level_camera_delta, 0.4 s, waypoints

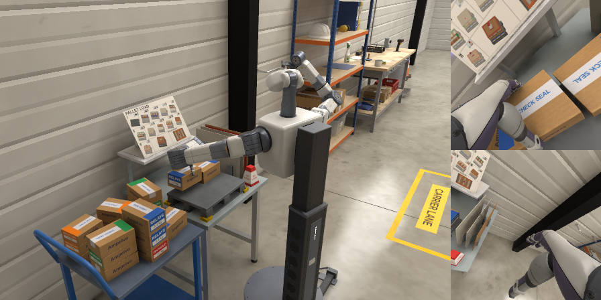R 346 600 2260, 0 100 0, -63 0 78, 96, tips 15 -12 123, 21 106 124, 4 106 125, -13 107 122, -28 104 102. L -247 1012 1932, -4 100 -8, 81 -2 -59, 96, tips 16 17 121, 21 -111 120, 4 -110 124, -12 -109 121, -28 -105 101. Base. Camera 1202, 0 41 91, 100 1 0

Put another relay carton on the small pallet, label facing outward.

R502500499500500500500 L503536501501501500500t495481503i499512504m501517502r501512503 B500500500
